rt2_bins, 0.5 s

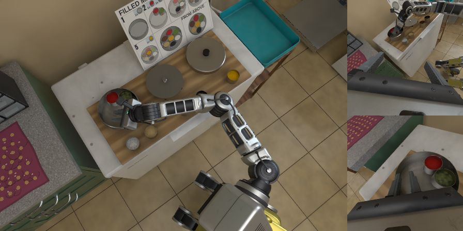R 646 -101 953, 69 32 -65, 41 -91 -1, 22. L 351 246 1136, 43 -74 -52, -88 -20 -43, 110. Base. Camera 299 -8 1888, 15 -23 -96, -84 -54 0

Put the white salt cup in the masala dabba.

0 53 172 121 126 126 143 205 128 128 128 128 128 128 0 128 128 128
